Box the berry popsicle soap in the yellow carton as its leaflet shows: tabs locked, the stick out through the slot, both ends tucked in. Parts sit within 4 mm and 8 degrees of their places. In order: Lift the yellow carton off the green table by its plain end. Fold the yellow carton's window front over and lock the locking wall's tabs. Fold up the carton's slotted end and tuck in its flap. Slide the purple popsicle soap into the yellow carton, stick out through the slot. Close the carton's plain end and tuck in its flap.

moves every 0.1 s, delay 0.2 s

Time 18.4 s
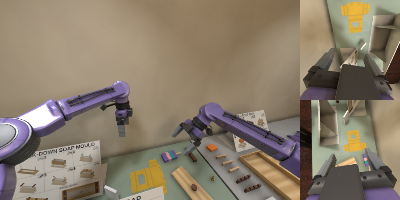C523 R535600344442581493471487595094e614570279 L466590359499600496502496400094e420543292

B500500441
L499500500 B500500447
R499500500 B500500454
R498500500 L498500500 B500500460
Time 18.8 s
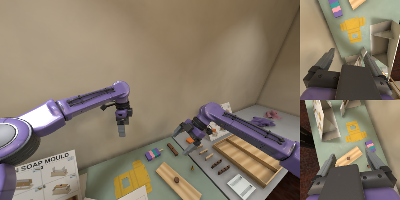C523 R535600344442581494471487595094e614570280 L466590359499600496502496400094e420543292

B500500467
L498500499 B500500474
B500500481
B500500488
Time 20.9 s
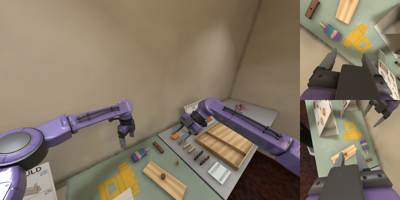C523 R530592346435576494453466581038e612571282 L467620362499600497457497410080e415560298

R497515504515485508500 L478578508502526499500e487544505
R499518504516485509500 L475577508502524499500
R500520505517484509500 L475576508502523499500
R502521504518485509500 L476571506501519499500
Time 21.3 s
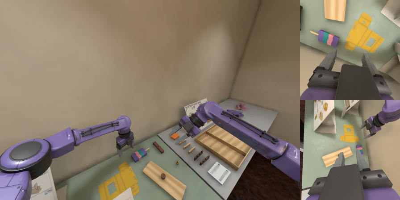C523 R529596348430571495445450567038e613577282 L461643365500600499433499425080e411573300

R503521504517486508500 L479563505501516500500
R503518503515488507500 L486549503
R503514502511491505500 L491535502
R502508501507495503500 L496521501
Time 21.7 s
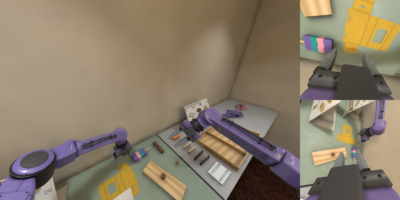C523 R529601349425566496441436550038e614582281 L455662367500600499421500439080e410581301

Le500510500
R500501500502499501500e500504500
R500501500e499505501
hold
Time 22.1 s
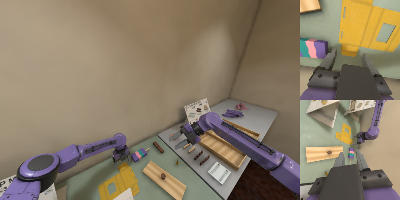C523 R530605349422563496441429539038e615585280 L453671367500600500418500443080e411586301

hold
hold
L500499500500501500500
hold
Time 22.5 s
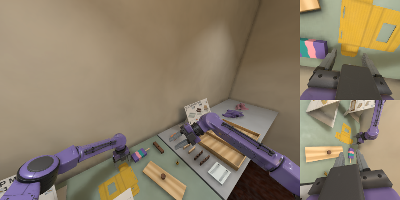C523 R530605350422562496441429538038e614586281 L453672367500600500418500443080e410587301

hold
L500500500500500500500
L500502500500500500497
L500510501500500500497
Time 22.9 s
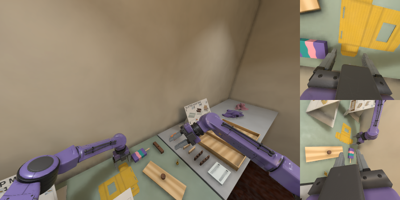C523 R530605350422562496441429538038e615586281 L453672367500600500418500443080e410587301

L499519502
L498524503
L498524502
L499517501
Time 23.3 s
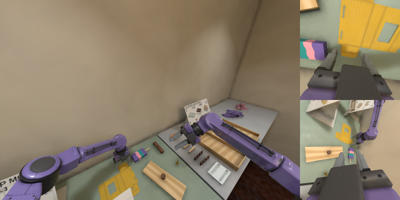C523 R530605350422562496441429538038e614586281 L453675368500600500418500443077e412589302

hold
hold
hold
hold
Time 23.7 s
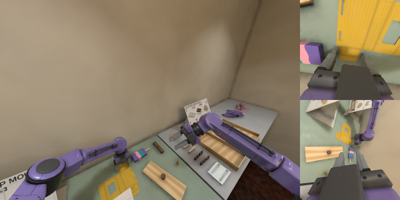C523 R530605350422562496441429538038e614586281 L452680368500600500418500443077e413591302

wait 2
L500501500
L500502500
hold
L500502500
L500502500
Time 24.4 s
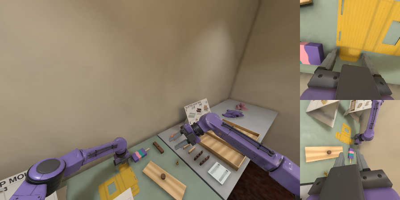C523 R530605350422562496441429538038e614586281 L452680368500600500418500443077e413591302

hold
hold
hold
hold
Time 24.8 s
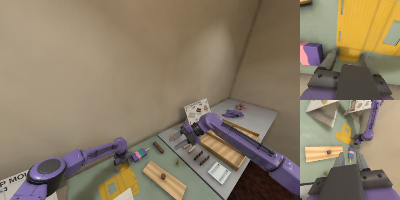C523 R530605350422562496441429538038e614586281 L452681368500600500418500443077e414592302

L500501500
hold
L500502500
L500502500
L500502500
hold
R500500500
hold
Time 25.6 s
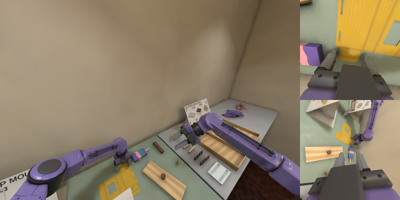C523 R530605350422562496441429538038e614586281 L452681368500600500418500443077e414592302

hold
L500502500500500500485
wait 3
L500501500504500503495
L500499500511500507500
L499496500520499514500
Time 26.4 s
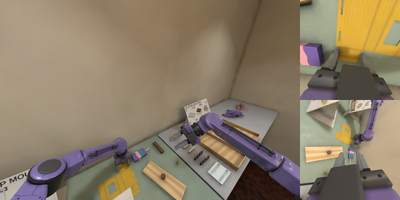C523 R530605349422562496441429538038e615586281 L452681368500600500418500443065e414592302

L500493499529499521500e496475500
L500492498535500525500
L502491497538500527500
L503492497537501526500
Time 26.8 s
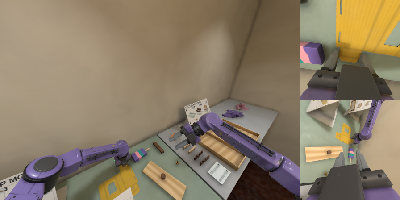C523 R530605349422562496441429538038e615586281 L452680368486597519418500442065e412585302

L504493497533501523500e531495510
L503494498526501518500e527501508
L502496499517501512500e518504505
L500499500505500503500e504502501
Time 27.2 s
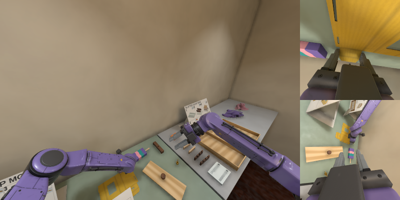C523 R530605349422562496441429538038e614586281 L452677367462577552418499442065e419582304

L499502501490500493500
L497504503477499484510
L496504505467499476500e471499491
L497505506462499472500e473509491
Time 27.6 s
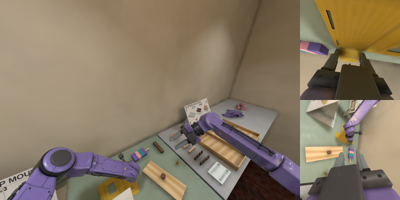C523 R530605349422562496441429538038e614586281 L453677367460573555418499442065e419581304

L498507506461500470500e481520493
L500508505465500472500e492527496
L501508503471501476500
L501506501480501483500
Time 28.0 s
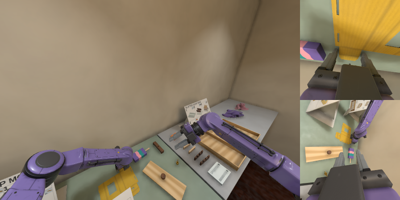C523 R530605349422562496441429538038e615586281 L452679368482596522419498441075e413586302

L501503499488501490500
L501502499495500495487
L501501499
hold
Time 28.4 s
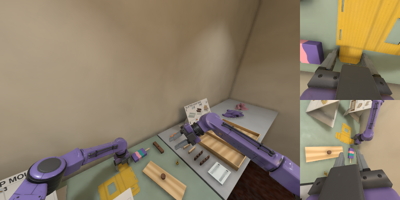C523 R530605349422562496441429538038e615586280 L452681369499600501418500442073e414591302

L501501500500500500500
L501501500500500500495
hold
hold
R500498500 L501493501
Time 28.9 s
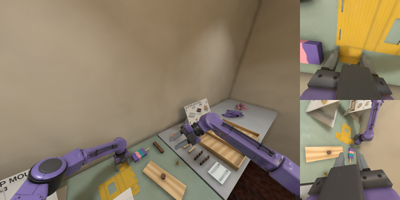C523 R530605349422562496441429538038e615586281 L452681369500600500418500442065e414591302

R500498500500499500500 L502483503500497499500
R499499498503497502500 L506466508500489495500
R499502497506494504500 L512451511500479490500
R499508496509491506500 L521443512499471486500e491477497
R501514497511490507500 L529441508498466483500e489477495
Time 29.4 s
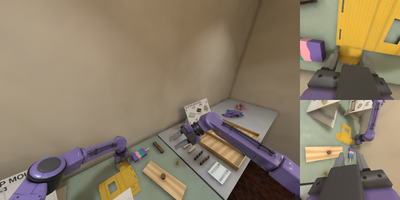C523 R529605349422562495441428536038e615586280 L453676370502600500421502438065e413587302

R502519500511489507500 L537445499496464481500e487478494
R505522502512489507500 L542449491494463480500e484480492
R507524504512489508500 L547455480492463480500
R508526506512490508500 L551460470491463480500
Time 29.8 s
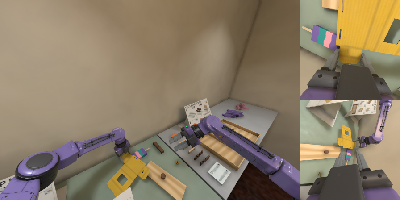C523 R530608349418558494443422525038e615590280 L460661373516599502444511418065e411582301

R510527508512490508500 L554468461489465480500
R511528509512491507500 L555477455488467481500
R511527509511492507500 L549491455488472483500
R509525508509494505500 L540504459490477486500e488499493
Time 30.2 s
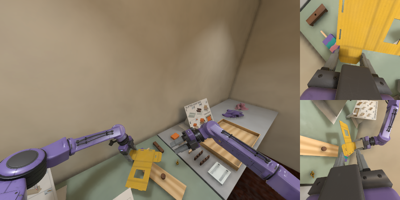C523 R532616350414551491448415506038e614596280 L476647364537593505486511402065e404574297

R506520506506496504500 L527513471493485490500
R503514504 L516516482
L508512491
L503507496499499499500
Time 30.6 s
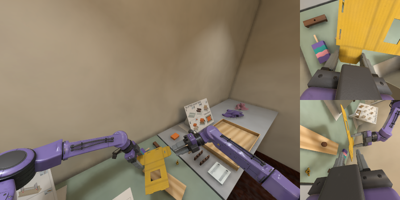C523 R535623353412547490453412495038e612600280 L488647353548587506510502401065e401574296

hold
hold
hold
hold
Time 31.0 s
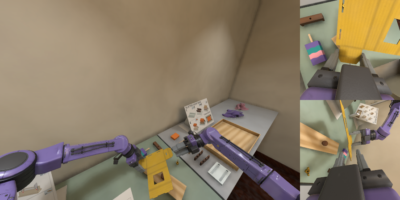C523 R535625353412547490454412494038e612601280 L489650351550587506512500401065e402575296

R494503499
R488507498
R480512497 L500500500
R474514497
R473514497
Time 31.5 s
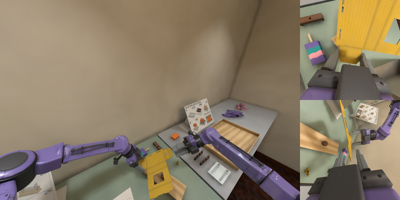C523 R533626353412547490454412494038e612601280 L489650351550587506512500401065e402575296

R476512498500500500470
R483509498
R489506498500500498500
R494503499501500491500e497496504
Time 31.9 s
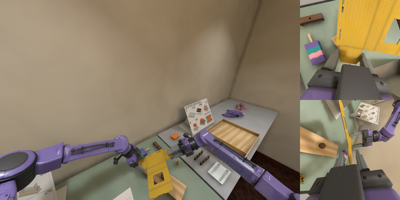C523 R526630352412547490454412494008e610603282 L489650351550587506512500401065e402575296

R497500499502500481500
R497498500504500468500
R497497499505500456500
R496496499506500448500e476448527
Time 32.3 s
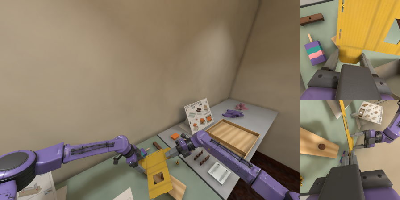C523 R523631352417555490445417494007e608600284 L489650351550587506512500401065e401575296

R496496500507500445500e464446531 Le500500500
R497497501507500449500e458452529
R498498501506500455500
R499498501504500468500
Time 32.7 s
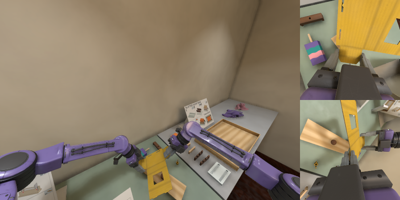C523 R522630351454589494412453489007e600585292 L489650351549587506512500401065e402575296

R500499501502501482500
R502500500500500505500
R503501500497500525537
R505502499495500543500e544543475
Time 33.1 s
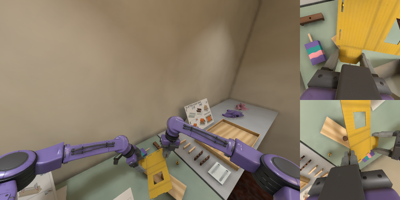C523 R522630352485599498402485488007e593578296 L489650351550587506512500401065e402575296

R507501497494500553500e548554467
R512500483494501554500
R515498465495501551500
R517497445496501540500
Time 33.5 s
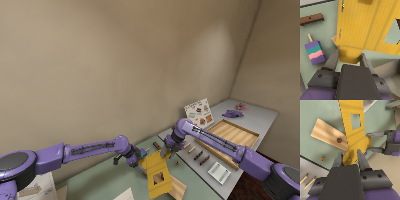C523 R522631351448585493415448490044e605591288 L489650351550587506512500401065e401575296

R516496431497501530500
R514497427498500520500
R511498431498500514500
R507500444499500510500
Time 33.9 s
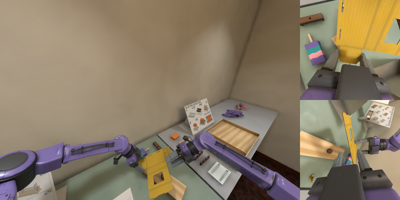C523 R527630336418557491443418493044e621599270 L489650351550587506512500401065e401575296

R502501459499500507500
R494505474e507503483
R484508485
R475513492
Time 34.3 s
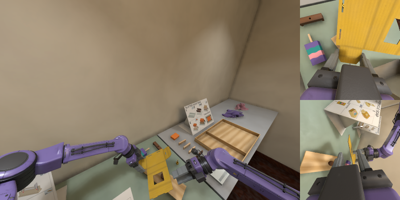C523 R529630320413548491452412494044e628597258 L489650351550587506512500401065e402575296

R470515495499499500468
R476513496
R485508498500500500500
hold
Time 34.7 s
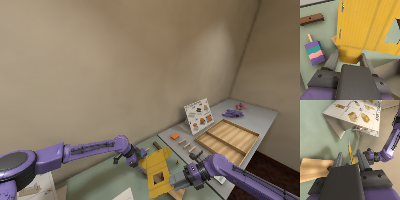C523 R524633317412547490453412494044e627600259 L489650351550587506512500401065e401575296

hold
hold
hold
hold
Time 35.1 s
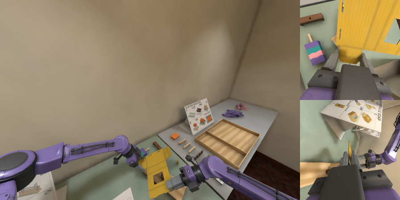C523 R520635316412547490453412494012e626601261 L489650351550587506512500401065e401575296

R500500500500500500497
hold
R500500499500500500497
hold
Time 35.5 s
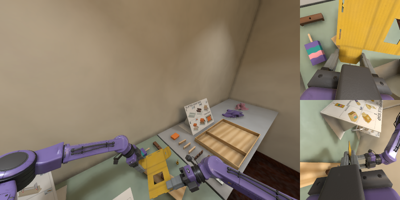C523 R520635316412547490453412494009e626601261 L489650351550587506512500401065e402575296

R500500500500500500497
R500500500
R499498500494503498500
R497495500484509495500
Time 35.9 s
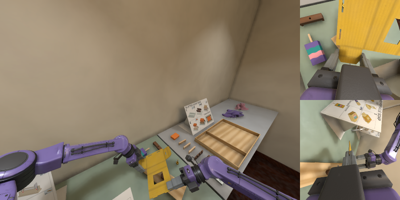C523 R520635316412547490453412495001e626601261 L489650351550587506512500401065e402575296

R495492500473515493500
R494491500466519493500
R494491501463521494500
R495492502462522495500
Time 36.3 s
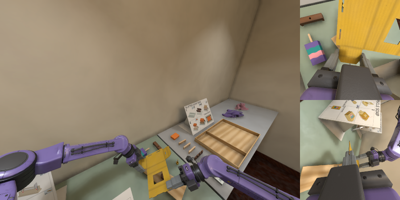C523 R519633316414550490449416518001e625599263 L489650351550587506512500401065e402575296

R496493502462522495500e498493506
R496493503462522495500e499493505
R496493504462522495500e498494506
R495493504461523496500
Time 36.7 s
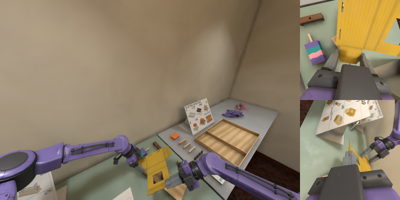C523 R518631317414550490454433559001e625596264 L489650351550587506512500401065e402575296

R494491505461523496500
R493490506461523496500
R493490507462522495500
R493490508462522495500
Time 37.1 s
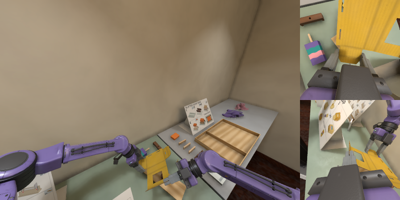C523 R516628318414550490469465589001e624594266 L489650351550587506512500401065e402575296

R493490508462522495500
R493491509462522495500e495490510
R494491509462522495500e494492510
R494492510462522495500e494492510
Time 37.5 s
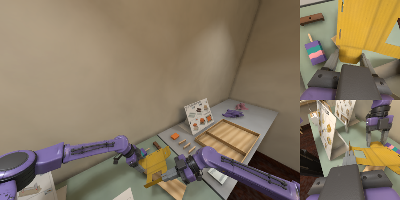C523 R514625321414550490490504599001e623590270 L489650351549587506512500401065e402575296

R494492511462523496500
R493491513462523496500
R492490516461523496500
R491489519462523495500
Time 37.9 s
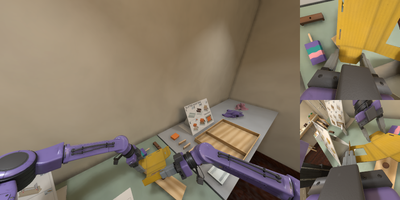C523 R512623324414550489513542590001e621588273 L489650351549587506512500401065e402575296

R490489522462523495500
R491490524462522495500
R492492525462522495500
R493494526462522495500
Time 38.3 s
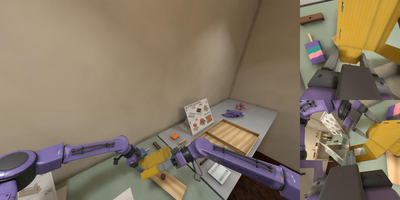C523 R510620330414550489534571561001e617583278 L489650351549587506512500401065e402575296

R494496526462523495500e483487516
R495498527462523495500e483490516
R497500527462523495500
R498502527462522495500
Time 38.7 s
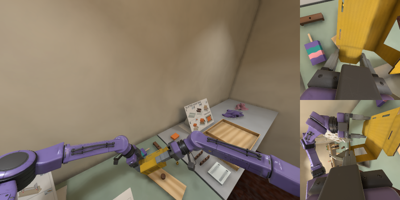C523 R508618337414550490547586520001e612578283 L489650351549587506512500401065e402575296

R500505526462522495500
R501507526462522496500
R502509525462522496500
R503510524462523496500
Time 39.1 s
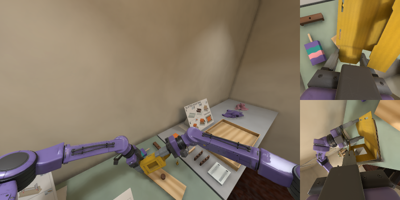C523 R508620345414550489551582475001e607576287 L489650351550587506512500401065e402575296

R503511523462523495500
R504512521462523495500e483498511
R505512520463522495500e484500510
R505513518464521496500e485502509
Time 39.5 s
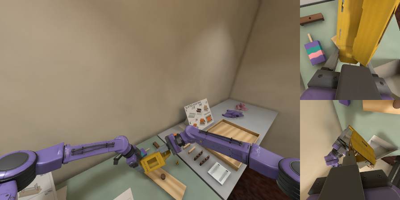C523 R508623352414550490544562435001e601575291 L489650351550587506512500401065e402575296

R506513517467520496500e487503508
R505513515469518497500
R505511514473516497500
R503509512478513498500
